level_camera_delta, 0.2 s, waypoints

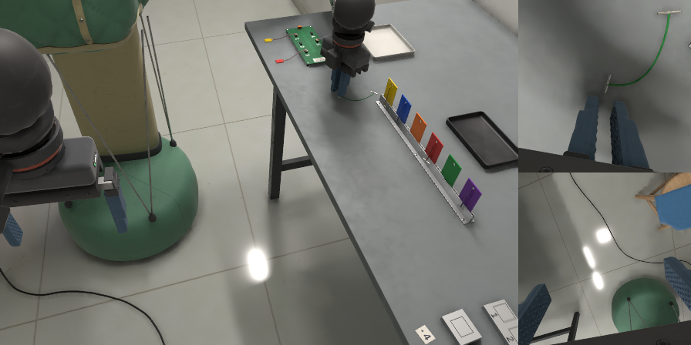R -216 437 304, 0 100 0, -99 0 -17, 110. L 204 663 874, 0 100 0, 58 0 -82, 13. Camera 695, 1 74 67, 100 -2 0

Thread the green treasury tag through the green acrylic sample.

R500500500500500500500 L500511500500502500500
